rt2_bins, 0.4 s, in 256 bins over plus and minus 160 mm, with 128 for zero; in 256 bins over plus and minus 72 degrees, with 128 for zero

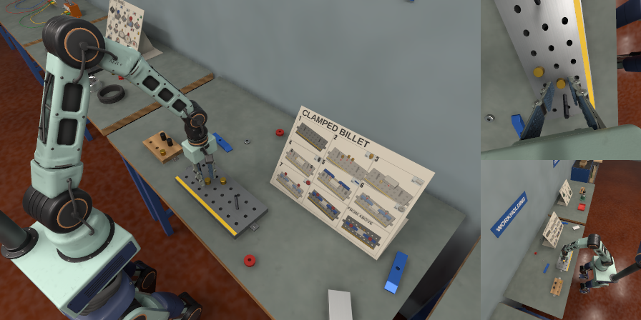R 429 -70 53, 0 1 -100, -97 23 0, 36. Base. Camera -47 -609 869, 54 43 -73, 56 -82 -7

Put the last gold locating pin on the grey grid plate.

0 129 139 177 128 128 128 184 128 128 128
